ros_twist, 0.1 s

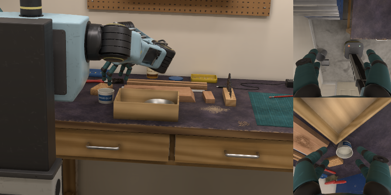R 625 -164 117, 26 18 -95, -73 68 -7, 70, tips 19 -43 131, 19 43 131, -19 43 131, -19 -43 131. L 410 276 339, 0 0 -100, 0 -100 0, 112, tips 19 66 131, 19 -66 131, -19 -66 131, -19 66 131. Camera -1311 -427 646, 95 6 -30, 8 -100 3

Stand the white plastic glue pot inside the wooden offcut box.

right_twist: {linear: {x: 0.058, y: 0.091, z: -0.041}, angular: {x: 0.23, y: 0.03, z: 0.28}}
right_gripper: {position: 0.070}
right_thumb: {thumb_x: 0.000, thumb_y: 0.000, thumb_z: 0.000}
right_index: {index_x: 0.000, index_y: 0.000, index_z: 0.000}
right_middle: {middle_x: 0.000, middle_y: 0.000, middle_z: 0.000}
right_ring: {ring_x: 0.000, ring_y: 0.000, ring_z: 0.000}
left_twist: {linear: {x: 0.000, y: 0.000, z: 0.000}, angular: {x: 0.00, y: 0.00, z: 0.00}}
left_gripper: {position: 0.112}
left_thumb: {thumb_x: 0.000, thumb_y: 0.000, thumb_z: 0.000}
left_index: {index_x: 0.000, index_y: 0.000, index_z: 0.000}
left_middle: {middle_x: 0.000, middle_y: 0.000, middle_z: 0.000}
left_ring: {ring_x: 0.000, ring_y: 0.000, ring_z: 0.000}
